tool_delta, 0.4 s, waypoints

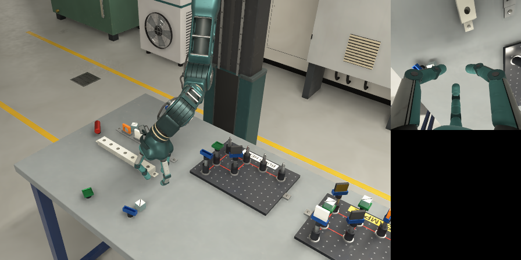R -98 827 900, 1 100 1, 100 -1 5, 46, tips 0 -31 152, 27 16 152, -27 16 152. Base. Camera 1768, 1 59 81, 100 -2 0

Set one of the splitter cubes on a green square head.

R450441528501500533501t500500500i499500500m500500500 B500500500
